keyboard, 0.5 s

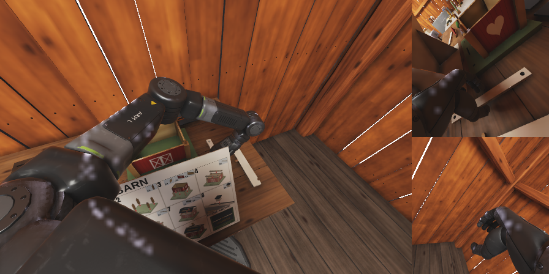R 497 135 166, 10 86 49, 18 -50 85, 40, tips 15 20 124, 21 74 125, 4 74 125, -12 75 122, -27 77 109. L 56 600 351, 0 100 0, 93 0 38, 38, tips 15 -20 124, 24 -73 126, 6 -73 125, -10 -40 66, -22 -39 60. Base. Head 22 51. Camera 1425, -1 79 62, 100 1 0

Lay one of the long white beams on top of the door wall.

L> f11
